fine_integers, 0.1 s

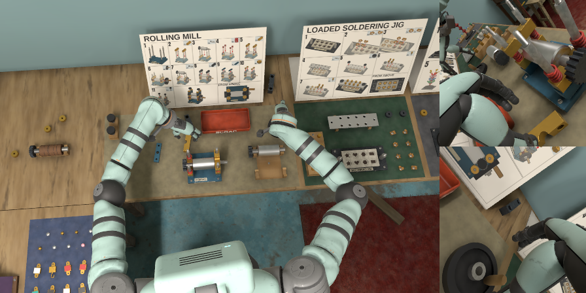R 620 -293 72, -2 -21 -98, 99 -11 0, 81, tips 13 -10 103, 18 88 105, 3 89 105. L 579 47 74, -3 -1 -100, 18 98 -2, 45, tips 13 -11 105, 18 -68 106, 4 -68 105. Base. Camera 99 -22 1364, 32 -3 -95, -8 -100 1
61992,-29313,7170,22251,20006,-2344,8060,1285,-1044,10292,1765,8774,10470,346,8928,10508,57882,4672,7370,-2870,-31029,228,4454,1283,-1052,10465,1779,-6781,10561,352,-6753,10489,0,0,0

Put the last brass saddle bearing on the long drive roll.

61987,-29301,7175,22248,20006,-2352,8060,1297,-1095,10269,1778,8940,10378,351,8946,10505,58190,4657,6383,-3717,-31128,63,4426,1221,-1076,10444,1775,-6786,10558,358,-6707,10560,-6,2,0
